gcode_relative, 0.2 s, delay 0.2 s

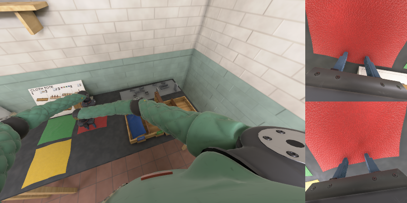R 739 342 16, 0 0 -100, -5 -100 0, 50. L 949 332 16, 0 0 -100, 5 100 0, 50. Base. Head -20 48. Camera 143 -20 865, 62 -23 -75, -34 -94 1

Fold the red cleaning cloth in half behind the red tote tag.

T1 G91 G1 X-0.9 Y-0.1 Z-1.6 A0.0 B0.0 C0.0 S44.6
T2 G91 G1 X0.3 Y0.0 Z-1.2 A-0.1 B0.0 C0.0 S44.4
